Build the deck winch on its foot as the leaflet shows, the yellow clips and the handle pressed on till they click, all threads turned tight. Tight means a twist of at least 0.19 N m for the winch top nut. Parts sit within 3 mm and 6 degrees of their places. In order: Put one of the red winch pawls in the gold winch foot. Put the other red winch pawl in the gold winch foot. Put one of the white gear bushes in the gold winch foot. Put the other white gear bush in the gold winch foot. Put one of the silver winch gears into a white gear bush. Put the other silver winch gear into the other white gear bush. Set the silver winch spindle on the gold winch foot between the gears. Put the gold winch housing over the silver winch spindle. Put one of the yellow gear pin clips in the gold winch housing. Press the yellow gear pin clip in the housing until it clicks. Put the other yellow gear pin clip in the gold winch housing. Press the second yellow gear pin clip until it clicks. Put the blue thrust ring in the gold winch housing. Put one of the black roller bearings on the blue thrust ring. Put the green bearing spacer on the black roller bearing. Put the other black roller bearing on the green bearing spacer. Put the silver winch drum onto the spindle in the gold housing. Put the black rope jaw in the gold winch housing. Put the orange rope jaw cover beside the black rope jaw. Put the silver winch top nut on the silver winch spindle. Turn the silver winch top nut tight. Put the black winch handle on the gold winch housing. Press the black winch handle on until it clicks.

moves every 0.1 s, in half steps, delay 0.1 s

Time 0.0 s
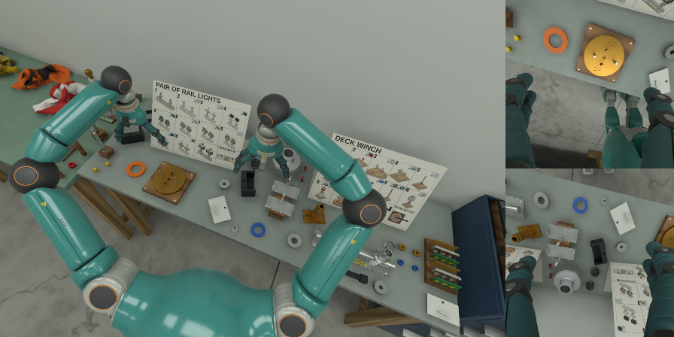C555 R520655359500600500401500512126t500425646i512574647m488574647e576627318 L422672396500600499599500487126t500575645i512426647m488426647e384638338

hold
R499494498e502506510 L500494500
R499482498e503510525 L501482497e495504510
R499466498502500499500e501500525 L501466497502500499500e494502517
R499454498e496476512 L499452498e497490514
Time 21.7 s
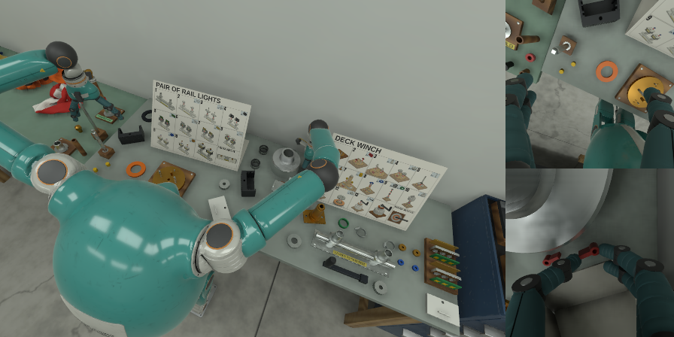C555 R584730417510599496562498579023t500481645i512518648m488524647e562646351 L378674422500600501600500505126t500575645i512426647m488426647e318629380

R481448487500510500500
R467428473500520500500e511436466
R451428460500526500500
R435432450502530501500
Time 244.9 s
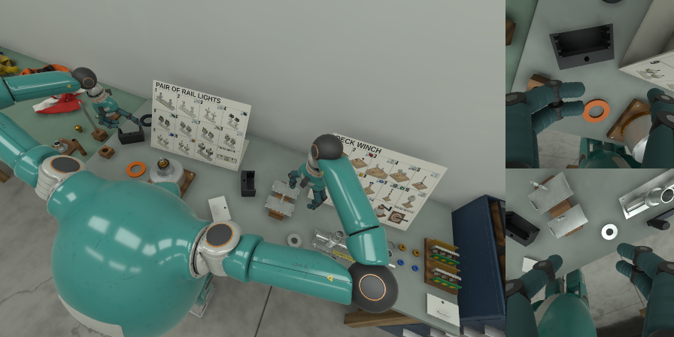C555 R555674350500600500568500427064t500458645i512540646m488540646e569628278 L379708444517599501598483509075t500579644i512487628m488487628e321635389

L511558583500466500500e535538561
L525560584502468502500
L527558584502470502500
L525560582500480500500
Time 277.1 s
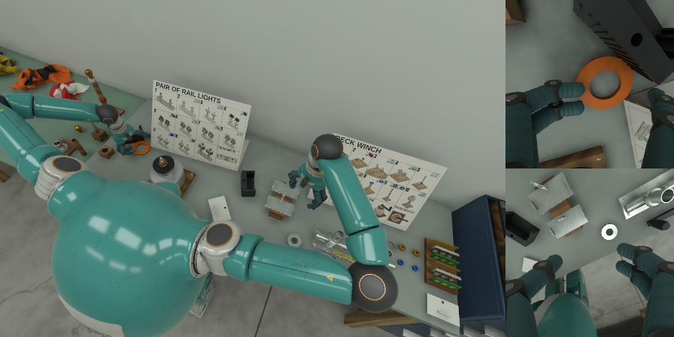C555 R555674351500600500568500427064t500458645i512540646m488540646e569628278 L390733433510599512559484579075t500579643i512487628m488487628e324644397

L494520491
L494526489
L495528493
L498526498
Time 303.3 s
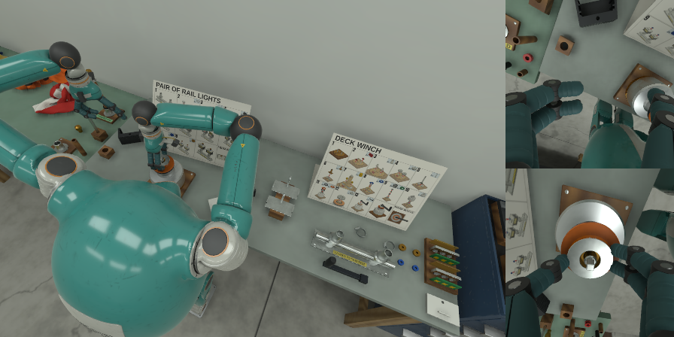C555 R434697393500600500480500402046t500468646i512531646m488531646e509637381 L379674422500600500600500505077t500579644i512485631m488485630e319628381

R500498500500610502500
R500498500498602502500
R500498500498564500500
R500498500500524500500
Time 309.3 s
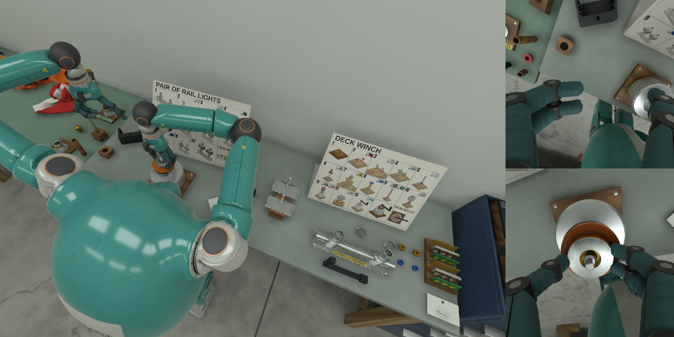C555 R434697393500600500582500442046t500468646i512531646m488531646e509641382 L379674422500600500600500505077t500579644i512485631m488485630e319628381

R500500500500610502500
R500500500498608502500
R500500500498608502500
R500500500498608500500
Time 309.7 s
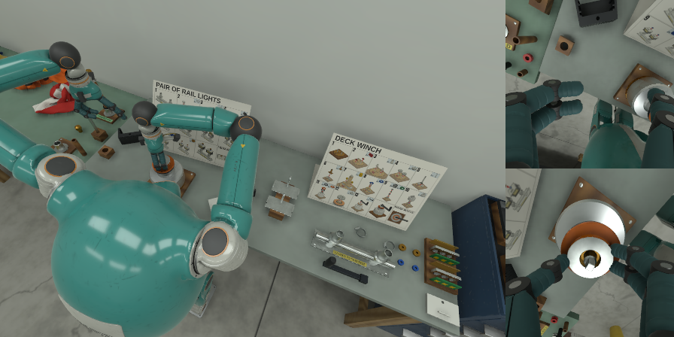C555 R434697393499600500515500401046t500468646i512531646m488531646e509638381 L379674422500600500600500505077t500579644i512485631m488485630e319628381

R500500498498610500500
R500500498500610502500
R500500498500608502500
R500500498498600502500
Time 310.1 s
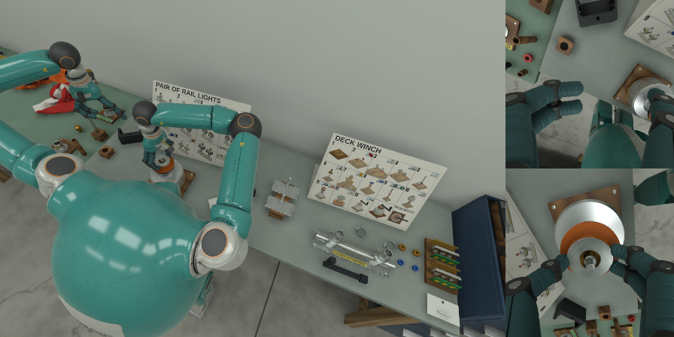C555 R434697393500600500439500420046t500468646i512531646m488531646e509634380 L379674422500600500600500505077t500579644i512485631m488485630e319628381

R500500498498564500500
R498500498500524500500
hold
hold
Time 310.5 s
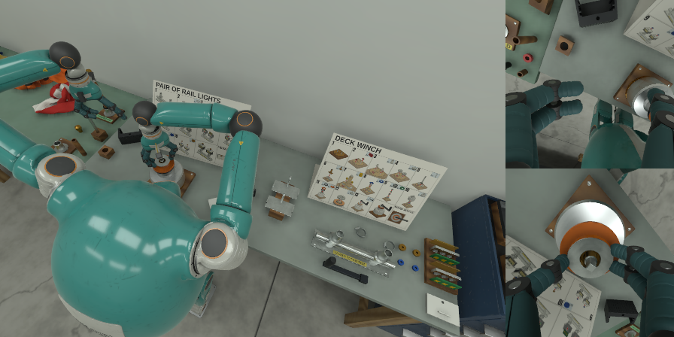C555 R434697393500600500409500458046t500468646i512531646m488531646e508632380 L379674422500600500600500505077t500579644i512485631m488485630e319628381

Rt500505499i500497500m500498500
R498500498500500500500t500502500i500499500m500499500
Rt500499500i500501500m500501500
Rt500498500i500502500m500502500
Rt500497500i500504500m500504500
R500500500t500497500
Rm500502500
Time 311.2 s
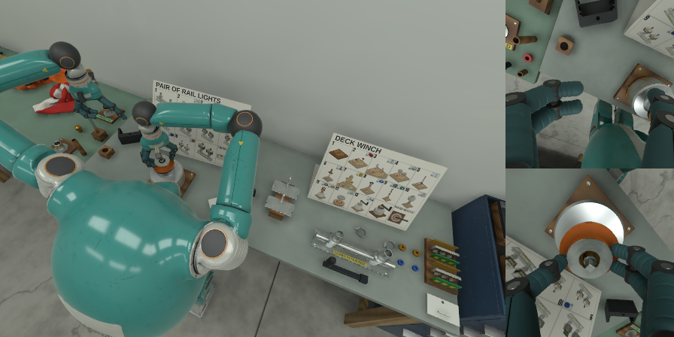C555 R434697393500600500409500458050t500465646i512533646m488532646e508632380 L379674422500600500600500505077t500579644i512485631m488485630e319628381

hold
R500500500500492500500m500501500
R500500500500456500500
R500500500500416500500
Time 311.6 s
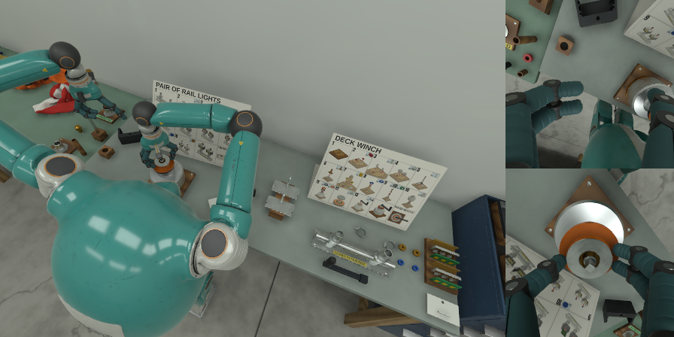C555 R434697393500600500412500453054t500463646i512535646m488534646e508632380 L379674422500600500600500505077t500579644i512485631m488485630e319628381

R500500500502396500500
R500500500502392498500
R500500498502390498500
R500500500502390498500
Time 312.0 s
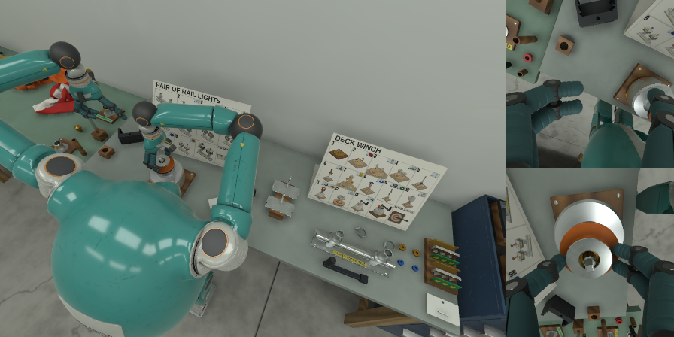C555 R434697393500600500468500405055t500463646i512535646m488535646e509636381 L379674422500600500600500505077t500579644i512485631m488485630e319628381

R500500500500392498500
R500500500500392498500
R500500500500392500500
R498500498502392500500
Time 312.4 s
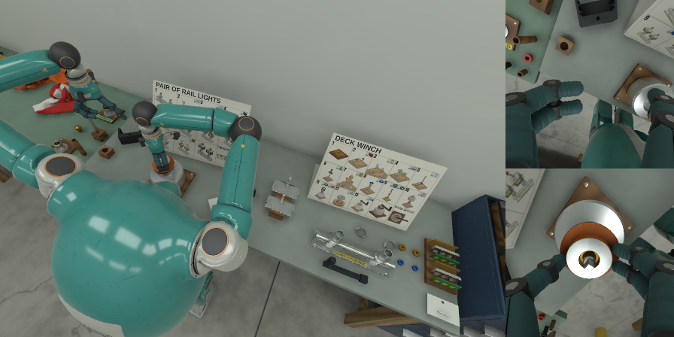C555 R434697393500600500546500411055t500463646i512535646m488535646e509639381 L379674422500600500600500505077t500579644i512485631m488485630e319628381

R500500498502392500500
R500500500502390498500
R500500500502390498500
R500500500500392498500
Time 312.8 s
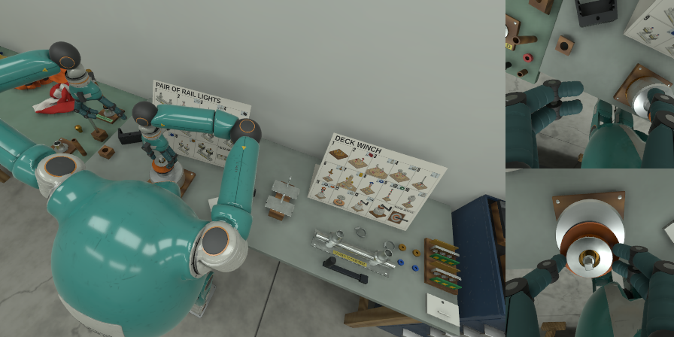C555 R434697393500600500596501472055t500463646i512535646m488535646e509642382 L379674422500600500600500505077t500579644i512485631m488485630e319628381

R502500500500392498500
R502500500502392500500
R500500500502392500500
R500500500500392498500
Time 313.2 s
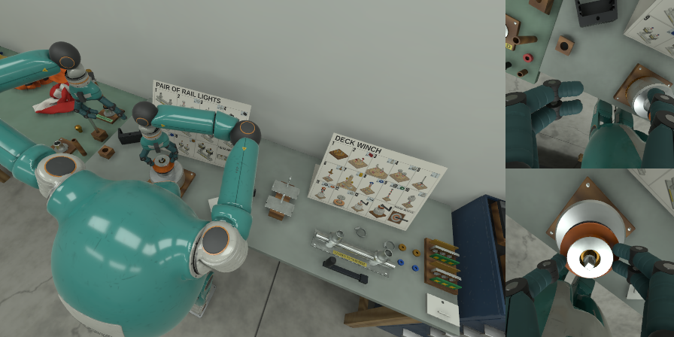C555 R434697393499600500587500549055t500463646i512535646m488535646e509644382 L379674422500600500600500505077t500579644i512485631m488485630e319628381

R500500500500390498500
R500502500500390500500
R500502500502392500500
R500500500502400500500
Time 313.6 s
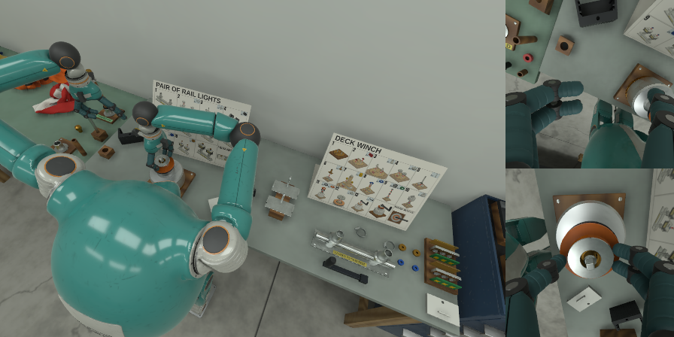C555 R434697393500600500525500597055t500463646i512535646m488535646e509646382 L379674422500600500600500505077t500579644i512485631m488485630e319628381

R500500500500436500500
R500500500500476500500
hold
hold
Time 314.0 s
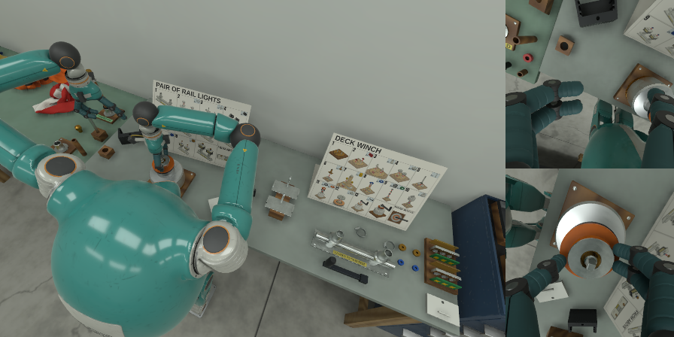C555 R434697393499600500487500599055t500463646i512535646m488535646e509647382 L379674422500600500600500505077t500579644i512485631m488485630e319628381

Rt500505499i500496500m500496500
Ri500495500
Rt500505499m500495500
Rt500505500i500495500m500496500
Rt500501500i500499500m500500501
Rt500503500i500497500m500498500
R500500500500506500500t500505499i500496499m500496499
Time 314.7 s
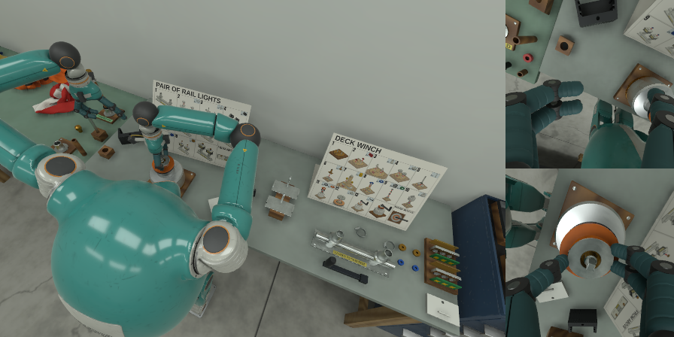C555 R434697393499600500488500599048t500467646i512532647m488532647e509647382 L379674422500600500600500505077t500579644i512485631m488485630e319628381

R500500500500544500500
R500500500498584500500t500506499i500495499m500495499
R500500498498604500500
R500500498498608500500
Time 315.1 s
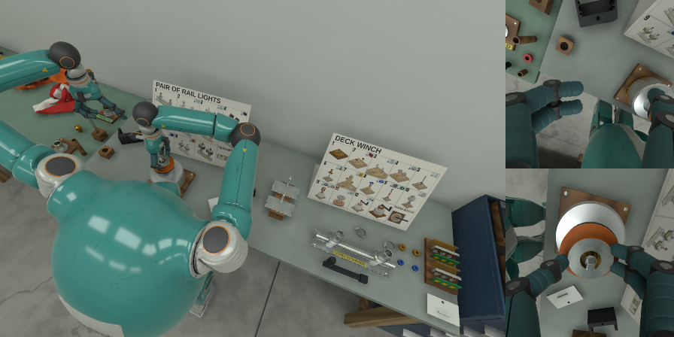C555 R434697393499600500518500598047t500467645i512531647m488531646e509646382 L379674422500600500600500505077t500579644i512485631m488485630e319628381

R500500498500608502500
R500500500500608502500
R500500498498610502500
R500500498498610500500
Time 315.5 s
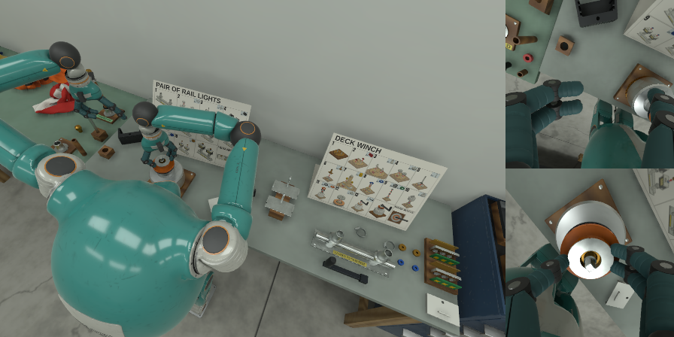C555 R434697393499600500583500556046t500468645i512531647m488531646e509645382 L379674422500600500600500505077t500579644i512485631m488485630e319628381

R500500498498608500500
R500500498498608502500
R500500498500610502500
R498500498500610500500
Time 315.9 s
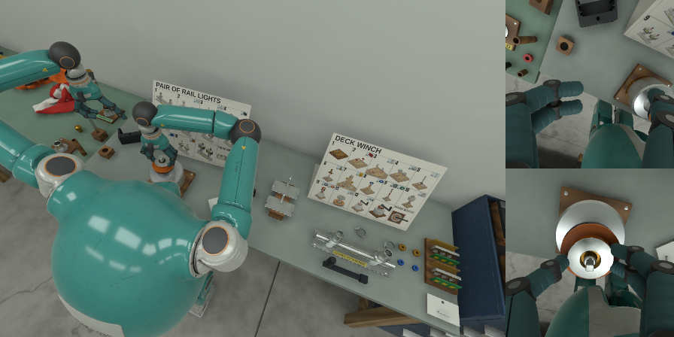C555 R434697393500600500598500479046t500467645i512531646m488531646e509642382 L379674422500600500600500505077t500579644i512485631m488485630e319628381

R498500498498608502500
R498500498498608502500
R498500498498608502500
R498500498500608502500
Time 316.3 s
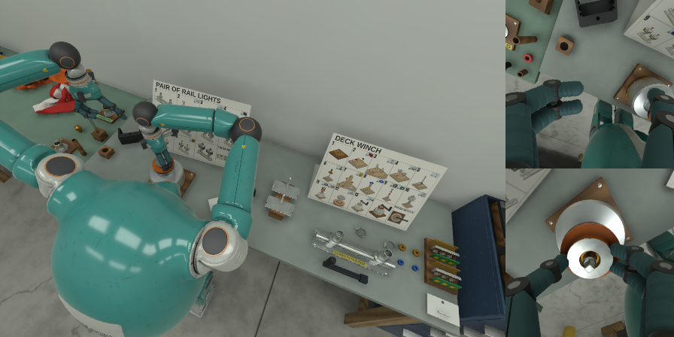C555 R434697393500600500553500415046t500467646i512530646m488530646e509640381 L379674422500600500600500505077t500579644i512485631m488485630e319628381

R498500498500610502500
R498500500498610502500
R498500500498608502500
R500500500498608502500
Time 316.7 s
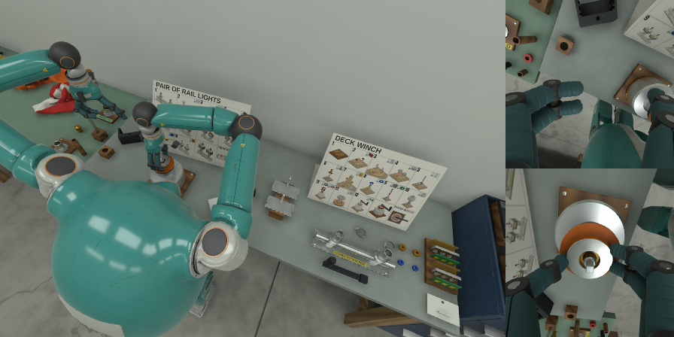C555 R434697393499600500476500403046t500467646i512530646m488530646e509637381 L379674422500600500600500505077t500579644i512485631m488485630e319628381

R500500498498608500500
R500500500500602500500
R500500500500564500500
R500500500500524502500
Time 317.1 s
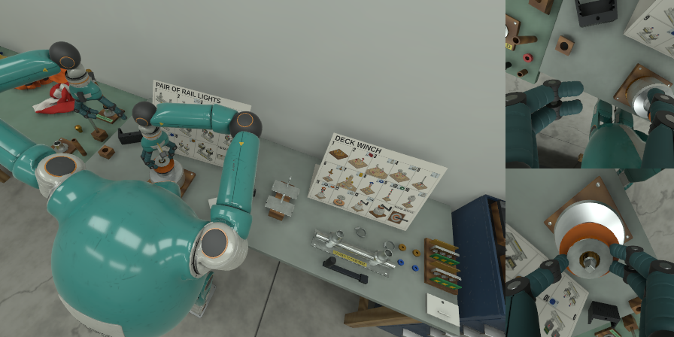C555 R434697393500600500415500448046t500467646i512530646m488530646e508633380 L379674422500600500600500505077t500579644i512485631m488485630e319628381

hold
hold
R498498500500500500500t500505499i500498500m500498500
Rt500502500i500499500m500499500
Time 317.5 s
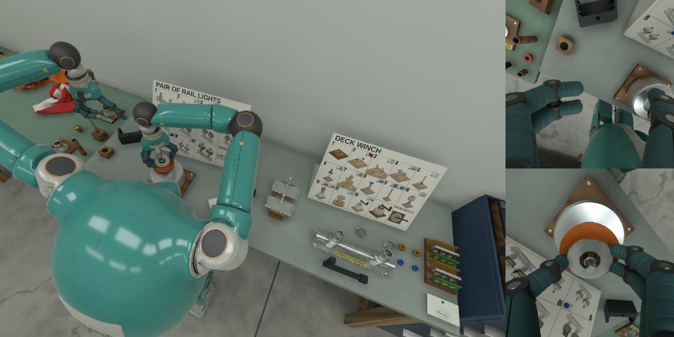C555 R434697393499600500409499457046t500467646i512530646m488530646e509633380 L379674422500600500600500505077t500579644i512485631m488485630e319628381

R500500500t500499500i500501500m500501500
Rt500498500i500502500m500502500
Rt500497500i500504500m500504500
Rt500497500
R500500500
Rt500499500
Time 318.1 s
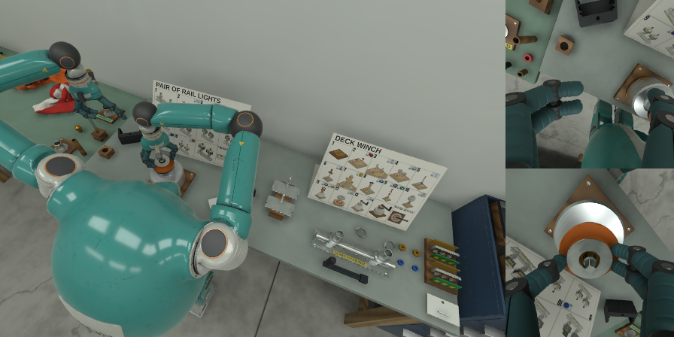C555 R434697393499600500409499458053t500463646i512534647m488534647e508633380 L379674422500600500600500505077t500579644i512485631m488485630e319628381

R500500500500492500500i500501500m500501500
R500500500500452500500
R500500500500410498500m500501500
R500500500502390498500
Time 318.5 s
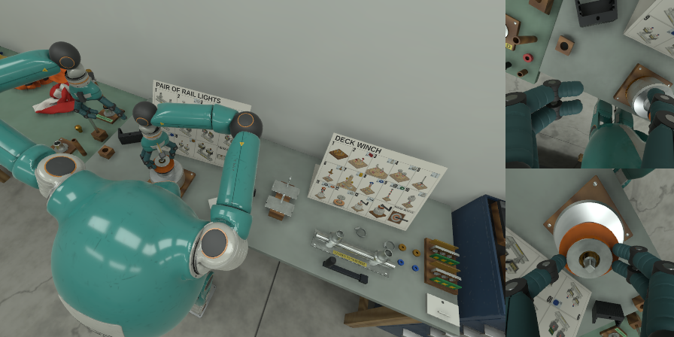C555 R434697393499600500422499437055t500463646i512535647m488535647e509633380 L379674422500600500600500505077t500579644i512485631m488485630e319628381

R498500500502386498500
R498500500502384498500
R500500500500384498500
R500500498500386500500
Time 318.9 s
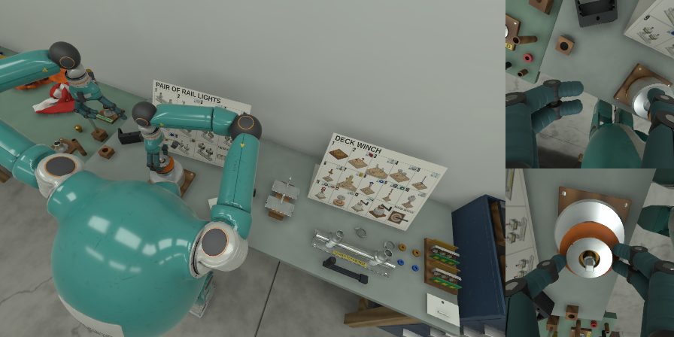C555 R434697393500600500495500400055t500463646i512535647m488535647e508637381 L379674422500600500600500505077t500579644i512485631m488485630e319628381

R500500498500386500500
R500500500502384498500
R500500500502384498500
R500502498502384498500
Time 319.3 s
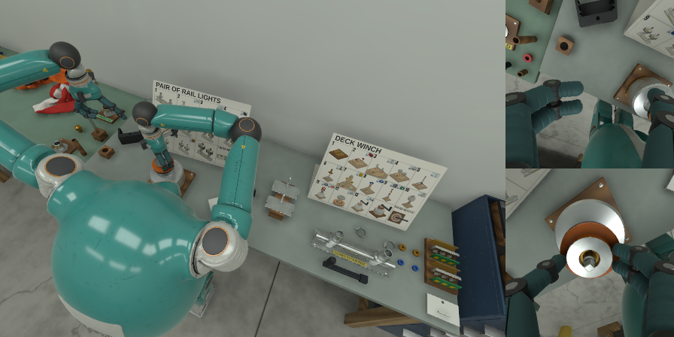C555 R434697393500600500571500430055t500463646i512535647m488535647e509640381 L379674422500600500600500505077t500579644i512485631m488485630e319628381

R500502498500384500500
R500500500500384500500
R502500500502386498500
R502500500502386498500
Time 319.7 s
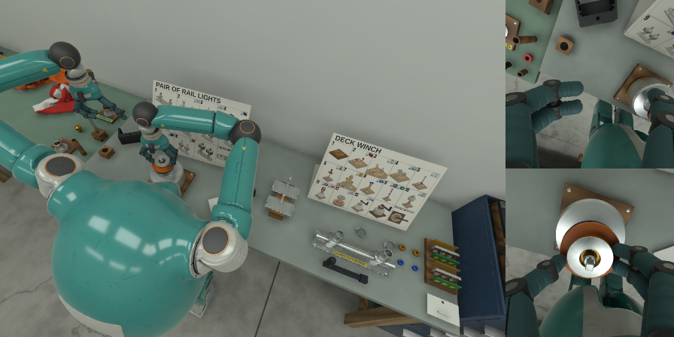C555 R434697393500600500600500508055t500463646i512535647m488535647e509643382 L379674422500600500600500505077t500579644i512485631m488485630e319628381

R500500500500384500500
R500500500500384500500
R502500500502384500500
R500500500502384498500
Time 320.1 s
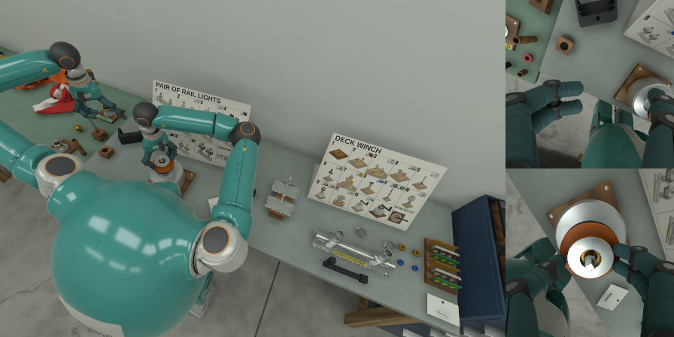C555 R434697393499600500560501580055t500463646i512535647m488535647e509646382 L379674422500600500600500505077t500579644i512485631m488485630e319628381

R500500500502384498500
R500500500500384498500
R502500502500386500500
R500500502500386500500
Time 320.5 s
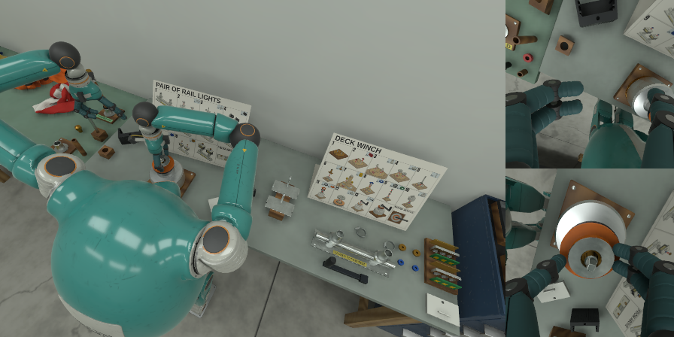C555 R434697393500600500479500598055t500463646i512535647m488535647e509647382 L379674422500600500600500505077t500579644i512485631m488485630e319628381

R500500500502392500500
R500500500502430500500
hold
hold
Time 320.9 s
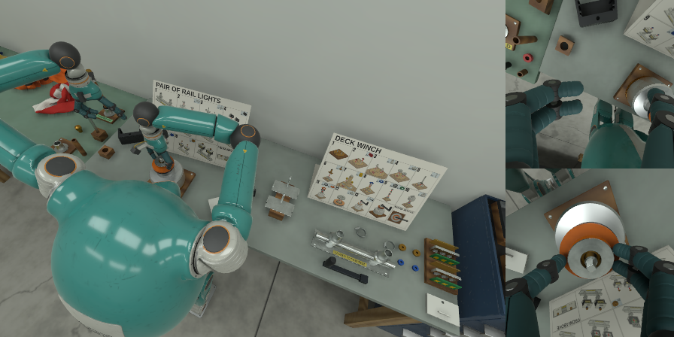C555 R434697393499600500426499567055t500463646i512535647m488535647e509649382 L379674422500600500600500505077t500579644i512485631m488485630e319628381

hold
Rt500505500i500495500m500495500
hold
Rt500505500i500495500m500495500
Rt500505500i500495500m500499500
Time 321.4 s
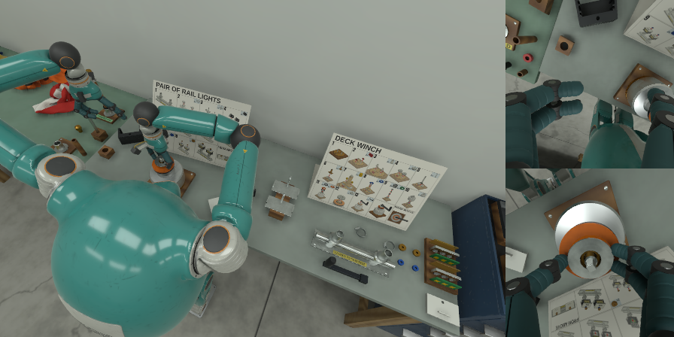C555 R435697393499600500426499568048t500466646i512532647m488532647e509649382 L379674422500600500600500505077t500579644i512485631m488485630e319628381

Rt500502500i500498500m500498500
Rt500505499i500496499m500496499
R500500500500524500500t500506498m500495499
R500500500500566500500i500494499m500494499
R500500498498596500500
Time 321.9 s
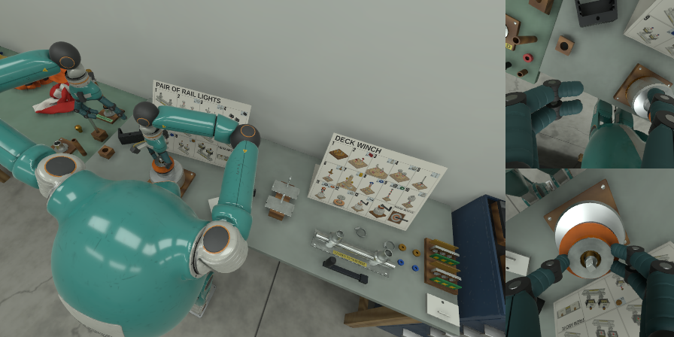C555 R434697393499600500436499577046t500468645i512531647m488532646e509648382 L379674422500600500600500505077t500579644i512485631m488485630e319628381

R500500498498606500500
R500500500498608502500
R500500500500610502500
R500500498500610500500
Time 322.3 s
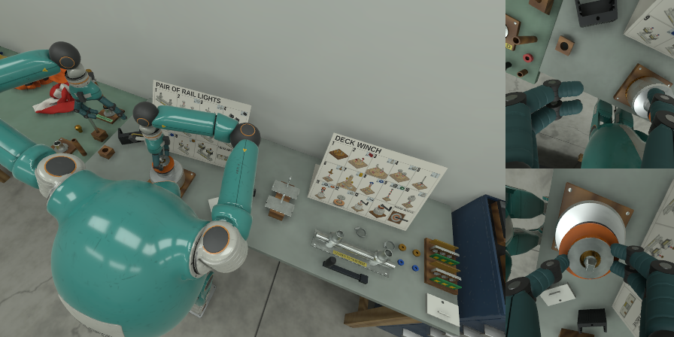C555 R434698393499600500508500600046t500468645i512531647m488531646e509647382 L379674422500600500600500505077t500579644i512485631m488485630e319628381

R500500498498608500500
R498500500498608502500
R498500500498610502500
R500500498498610502500
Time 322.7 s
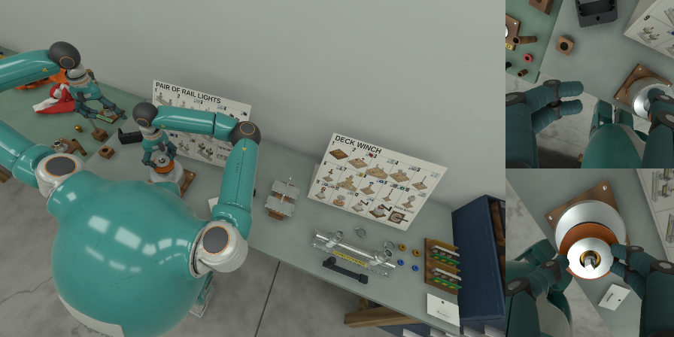C555 R434698393500600500577500564046t500468645i512531647m488531646e509645382 L379674422500600500600500505077t500579644i512485631m488485630e319628381

R500500498500608502500
R498500500500608502500
R498500500498610502500
R500498500498610502500
